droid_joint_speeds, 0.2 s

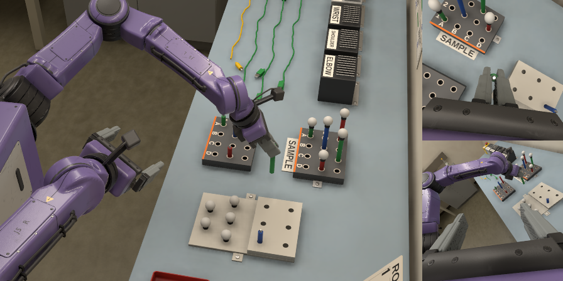R joints 144 44 69 127 133 24 9, 370 68 411, 20 88 -44, 85 -38 -37, 94. L joints 129 61 38 99 -86 -59 -107, 606 407 137, 49 15 -86, 29 -96 0, 11. Torso joints 724. Camera 656 -788 1264, -12 72 -68, 99 16 0

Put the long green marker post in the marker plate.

[0.00, -0.01, -0.01, 0.00, 0.00, -0.01, 0.01, 0.00, 0.32, 0.69, -0.14, 0.20, -0.15, -0.36, -0.03, 1.00, 0.004]
